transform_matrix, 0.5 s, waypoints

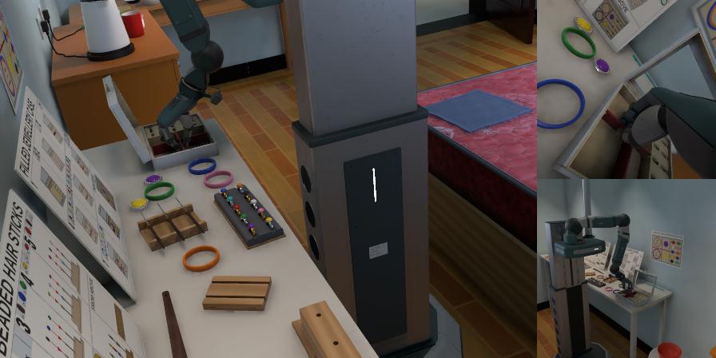R 178 359 29, 19 -6 -98, 5 100 -5, 1, tips 15 39 123, 22 54 125, 4 56 126. Base. Camera -1176 462 615, 86 -20 -47, -29 -95 -14
matrix: -0.980 0.054 0.193 0.178 0.042 0.997 -0.063 0.359 -0.195 -0.054 -0.979 0.029; gripper: 0.001; thumb: 0.015 0.039 0.123; index: 0.022 0.054 0.125; middle: 0.004 0.056 0.126
base: 0.000 0.000 0.000

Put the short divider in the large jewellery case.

matrix: -0.977 0.048 0.207 0.179 0.036 0.997 -0.062 0.358 -0.209 -0.053 -0.976 0.028; gripper: 0.019; thumb: 0.015 0.031 0.124; index: 0.021 0.063 0.125; middle: 0.004 0.064 0.125
